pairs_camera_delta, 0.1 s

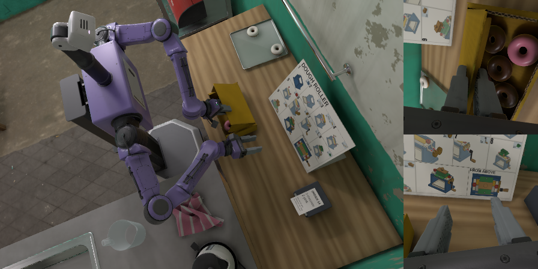R 238 41 1281, 96 -13 25, 27 72 -64, 54. L 116 -112 1342, 75 -2 66, -57 48 67, 14. Base. Camera 1410, -18 -30 -94

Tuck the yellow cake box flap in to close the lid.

R: position x=+1 y=-1 z=+0 rotation rx=-0.1 ry=+0.0 rz=+0.0 | L: position x=-9 y=+13 z=+24 rotation rx=+3.9 ry=+10.1 rz=-4.0 grip=-2 | base forward=+0 left=+0 turn_left=+0.0
